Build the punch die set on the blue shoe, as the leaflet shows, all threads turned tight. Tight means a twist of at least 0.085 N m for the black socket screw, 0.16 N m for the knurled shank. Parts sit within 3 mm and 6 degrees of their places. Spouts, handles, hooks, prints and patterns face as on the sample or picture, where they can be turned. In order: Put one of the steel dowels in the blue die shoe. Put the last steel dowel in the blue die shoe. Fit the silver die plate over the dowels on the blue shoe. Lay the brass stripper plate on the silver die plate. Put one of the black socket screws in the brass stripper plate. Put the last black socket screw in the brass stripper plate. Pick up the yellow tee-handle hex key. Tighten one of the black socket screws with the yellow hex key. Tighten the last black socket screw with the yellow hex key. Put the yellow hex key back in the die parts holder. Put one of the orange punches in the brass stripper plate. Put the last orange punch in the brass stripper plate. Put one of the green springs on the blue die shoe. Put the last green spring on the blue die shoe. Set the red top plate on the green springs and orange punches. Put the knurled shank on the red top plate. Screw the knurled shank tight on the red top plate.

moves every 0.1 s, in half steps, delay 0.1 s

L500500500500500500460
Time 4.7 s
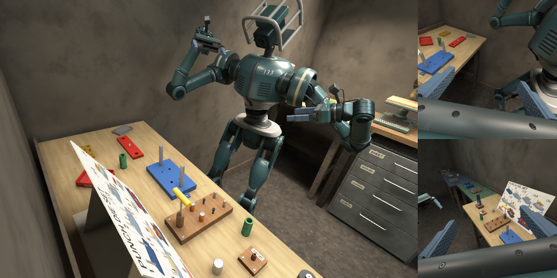C531 R508542479516521404403486480110e469598522 L588581436421536550555506583110e672609448

L491506495499496498460
L479516485500490496460
L462528475501480493460
L449538465503472490460
L440544460502468488460
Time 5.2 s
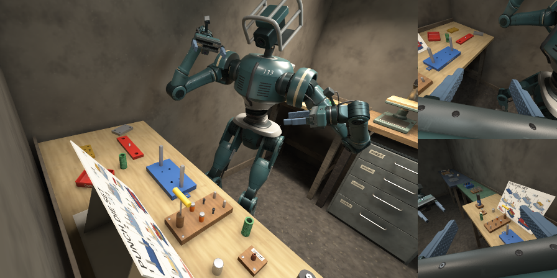C531 R508542479516521404403486480110e469598522 L582586432418539542547503588077e672608448

L437548457502466488460
L436548455502466488461
L438548454502466488500
L438548454502464488500
L438548454502464488500
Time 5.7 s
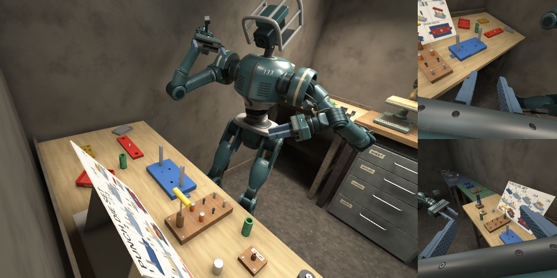C531 R508542479516521404403486480110e469598522 L565598420414548518519497598032e673603444

L440548453502464488500
L442548452504464488500
L442548452504464488500
L440548453501464487500
L440548453501464487500
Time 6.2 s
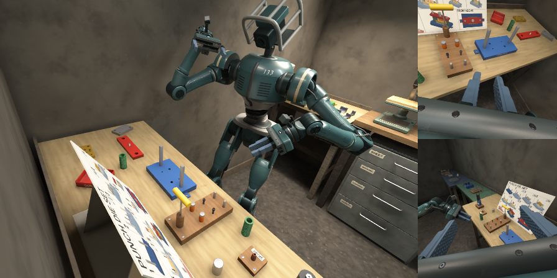C531 R508542479516521404403486480110e469598522 L549611409419558492487495599025e663602435

L441546455502464488500
L441548455502466488500
L441548455502466488500
L441548457504464488500
L443548456503464486500
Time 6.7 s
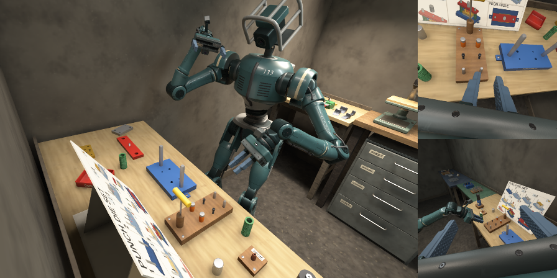C531 R508542479516521404403486480110e469598522 L533624397432567470457496590025e641613430

L447544461502468488500
L457538468501472491500
L469536478500480494500
L484536487500490496500
L493528494
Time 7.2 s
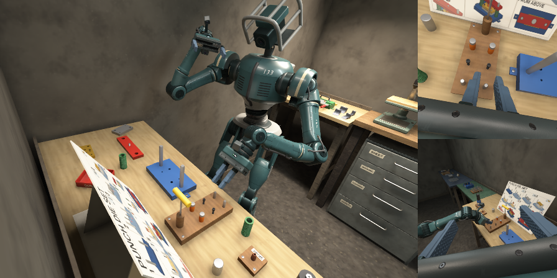C531 R508542479516521404403486480110e469598522 L522635389447573457436500577025e621618430

hold
hold
hold
L500502500
L501514502500498500500
L499526503
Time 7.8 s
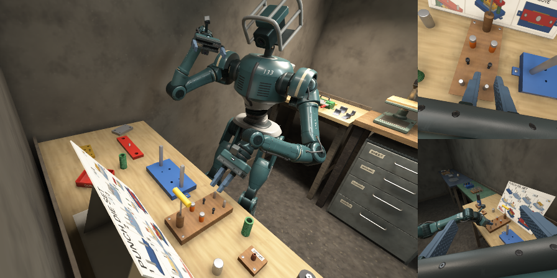C531 R508542479516521404403486480110e469598522 L521638389448573457436500577025e620619431

L499534503
L498534501
L499532503
L499528503
L499516503
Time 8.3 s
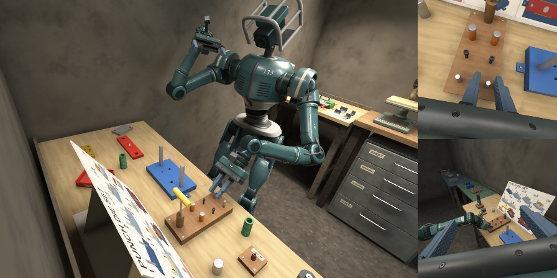C531 R508542479516521404403486480110e469598522 L521646389448573456435500576025e620621433

hold
hold
L500500500500500500476
hold
hold
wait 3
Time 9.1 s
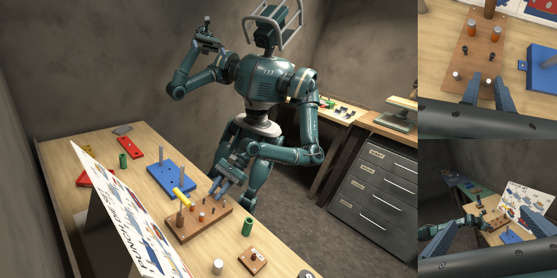C531 R508542479516521404403486480110e469598522 L521648389448573456435500576020e620622433

hold
hold
hold
hold
L500478500
L498454501
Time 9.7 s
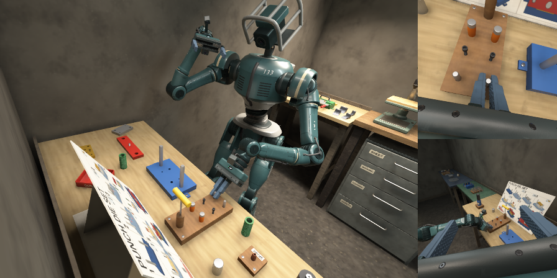C531 R508542479516521404403486480110e469598522 L521648390448573456435500576008e620622433

L493442505500502500500
L484448513500504500500
L463468530500508500500
L443490545500512500500
L426502556500516500500
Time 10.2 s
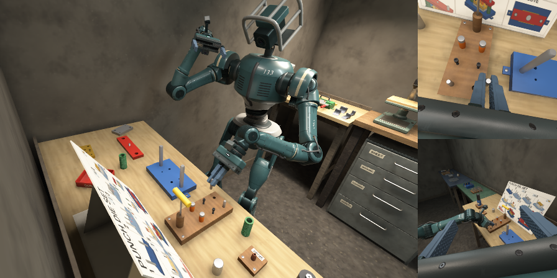C531 R508542479516521404403486480110e469598522 L515636394446573458439500579008e616619431

L416504564500518500500
L411504569500520500500
L410504571500520500500
L412504570500520500500
L413504568500518500500
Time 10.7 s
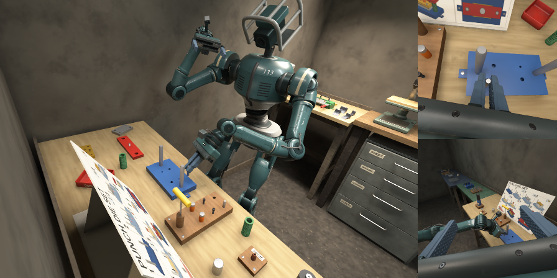C531 R508542479516521404403486480110e469598522 L492637412440574468453500588009e599618434

L424502561501516502500
L435506552501514502500
L458516534500510500500
L477526518500506500500
L491520506
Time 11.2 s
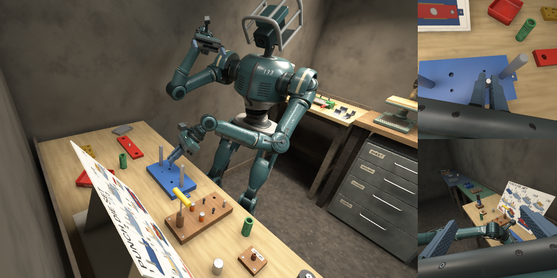C531 R508542479516521404403486480110e469598522 L475641426436573476465500594008e584616441

hold
hold
hold
L500506500
L499512503500502500500
L499514503
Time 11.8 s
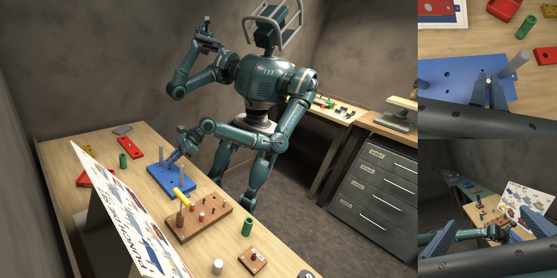C531 R508542479516521404403486480110e469598522 L475643426436573477465500594008e584617441

L500514500
hold
hold
hold
L502512499
L502524499501500497500
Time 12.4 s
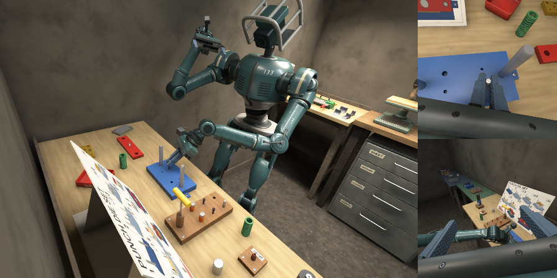C531 R508542479516521404403486480110e469598522 L475644426436573477466499594008e584617442

L503534501502500495500
L504544500
L504550500503498492500
L506554500504498490500
L506554500
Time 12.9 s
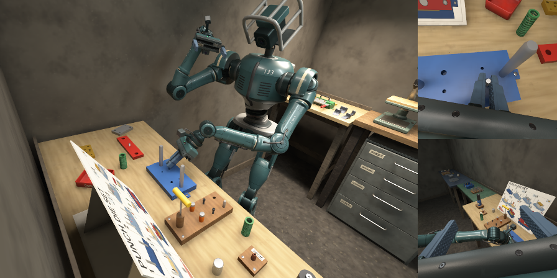C531 R508542480516521404403485480110e469598522 L475646426435572476466500594009e585618442

L506544500
L504532500503500492500
L504518500502500495500
L503506501501500497500
L502496499
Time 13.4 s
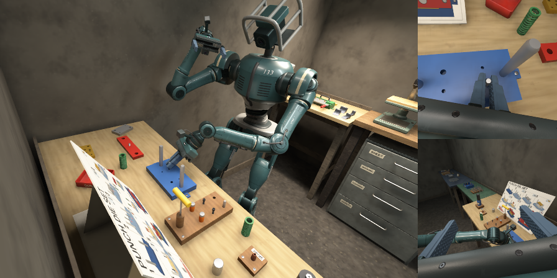C531 R508542479516521404403486480110e469598522 L475647426435573477466500594008e585618442

L502494499
L502494499500500500500
hold
hold
L503494501500500500510
hold
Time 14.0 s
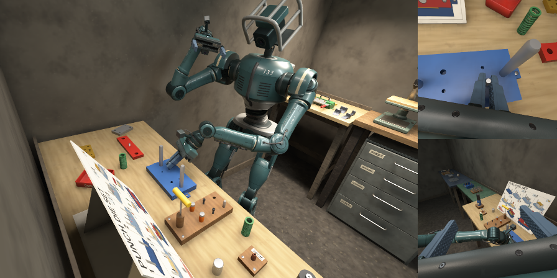C531 R508542479516521404403486480110e469598522 L475647426436573477466499594008e585618442

hold
L499500498
hold
hold
hold
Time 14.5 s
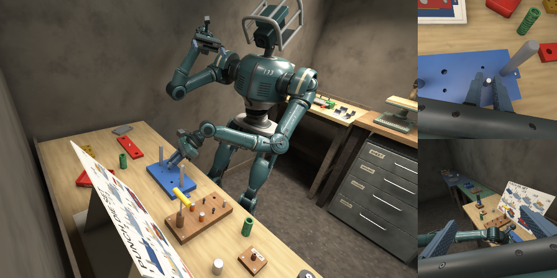C531 R508542479516521404403486480110e469598522 L475646426436573477466499594018e585618442

L500480500
L500458500
L502444499500498500500
L510444498500498500506
L530462490499494498500
